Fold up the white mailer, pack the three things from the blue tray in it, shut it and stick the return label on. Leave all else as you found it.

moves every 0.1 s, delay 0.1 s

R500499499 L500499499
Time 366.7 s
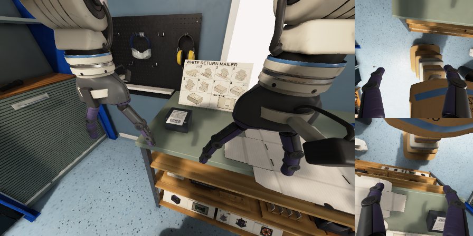C535 R532550284500600500401500516126t500426646i500574647e580480252 L468551301500600500599500484126t500575646i500426647e418481274 E509535

E494510
E482532
E469555
E463563
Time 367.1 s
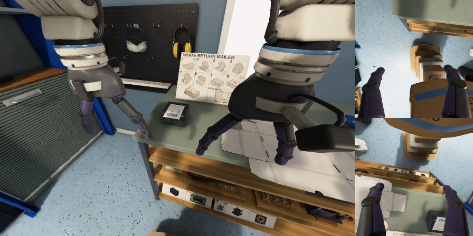C540 R530548285500600500401500512126t500426646i500574647e579479256 L465549300500600500599500488126t500575646i500426647e416479271 E507540

E471550
hold
hold
hold
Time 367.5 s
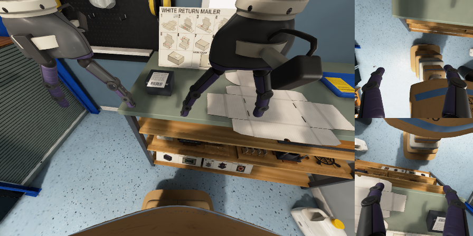C551 R523544291500600500400500500126t500426646i500574647e575475267 L457545298500600500600500500126t500575646i500426647e412475263 E500551

hold
hold
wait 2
R501495498e500501507 L501495498e500499505
R501488498e498499516 L501487498e499496511
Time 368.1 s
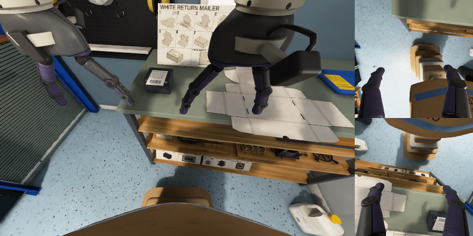C552 R523544291500600500400500500126t500426646i500574647e575475267 L457545297500600500600500500126t500575646i500426647e411475263 E500552

R501480499e497492514 L501480499e499491514
R500477499e496483505 L500477499e501486511
R500477499e497480500 L500477498e502482505
R501482498e499482501 L501481498e501482503
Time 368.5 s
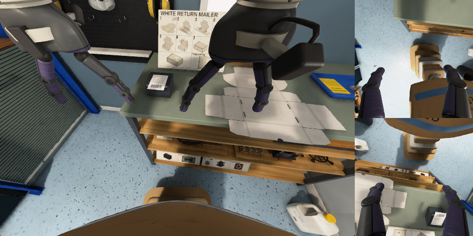C552 R523543292500600500400500500126t500426646i500574647e574478272 L457544298500600500600500500126t500575646i500426647e411479268 E500552

R501490499e500489502 L501489499e501488503
hold
hold
hold
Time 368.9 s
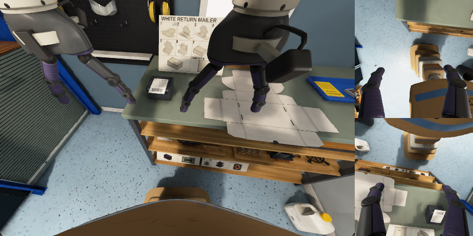C552 R523545293500600500400500500126t500426646i500574647e574478274 L457545299500600500600500500126t500575646i500426647e411479269 E500552

R500498498
hold
hold
B500498500
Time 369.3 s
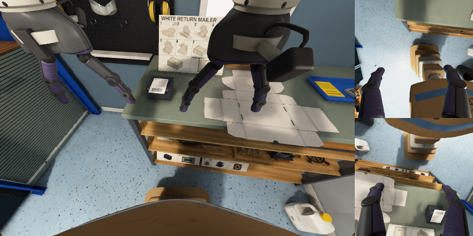C552 R523544292500600500400500500126t500426646i500574647e574478273 L457545299500600500600500500126t500575646i500426647e411479269 E500552

B499495500
L502499499 B498494500
B498493500
B498491500
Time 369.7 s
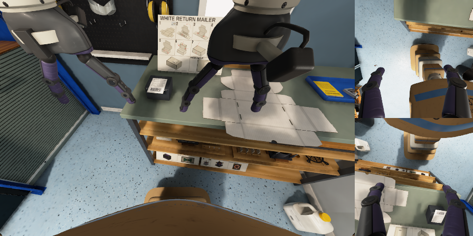C552 R523544292500600500400500500126t500426646i500574647e574478273 L457545299500600500600500500126t500575646i500426647e411479269 E500552

B498490501
B499490501
B499491500
B498493500
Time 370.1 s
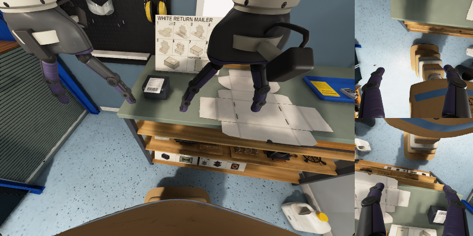C552 R523544292500600500400500500126t500426646i500574647e574478273 L457545299500600500600500500126t500575646i500426647e410479269 E500552

B498494500
B499495500
hold
hold
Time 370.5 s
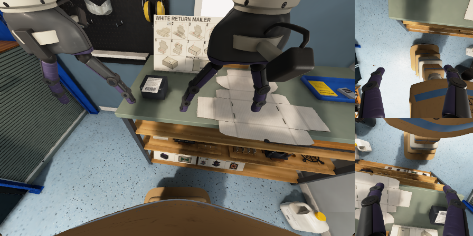C552 R523544292500600500400500500126t500426646i500574647e574478273 L457545299500600500600500500126t500575646i500426647e411479269 E500552

hold
hold
hold
hold
hold
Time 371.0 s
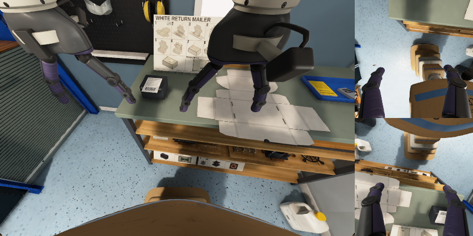C552 R523544292500600500400500500126t500426646i500574647e574478273 L457545299500600500600500500126t500575646i500426647e411479269 E500552

hold
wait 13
R509500501500493500500e508498497
R519502504500486500500e516496492
R523502504500483500500e519496490
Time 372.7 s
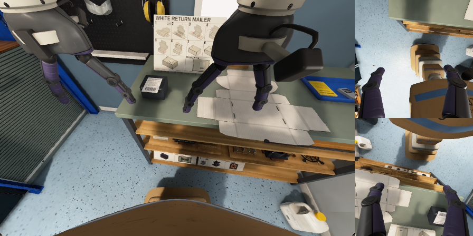C552 R526545293500600500400500493126t500426646i500574647e576477273 L457545299500600500600500500126t500575646i500426647e411479269 E500552

R522502504500482500500e517496489
R522502504500482500500e516496488
R522502504501483500500e515498491
R522502505501483500500e515500494
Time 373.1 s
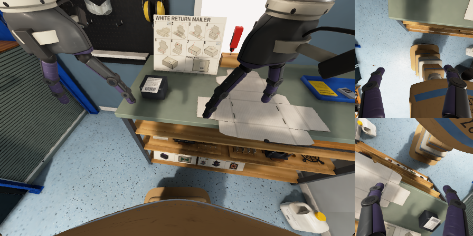C552 R535546296500600500406500466126t500426646i500574647e584475268 L457545299500600500600500500126t500575646i500426647e411479269 E500552

R522502505500483500500
R522502505500483499500
R521502505500483499500
R522502504500482500500
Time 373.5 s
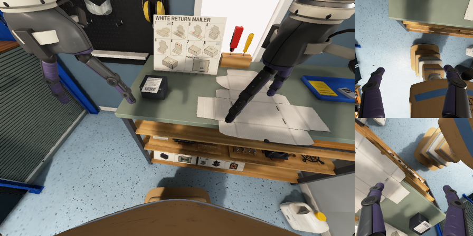C552 R545548298500600500418500443126t500426646i500574647e591476265 L457545299500600500600500500126t500575646i500426647e411479269 E500552

R522502504501482500500
R522501505501483499500
R521501505500483499500
R521502504500483500500
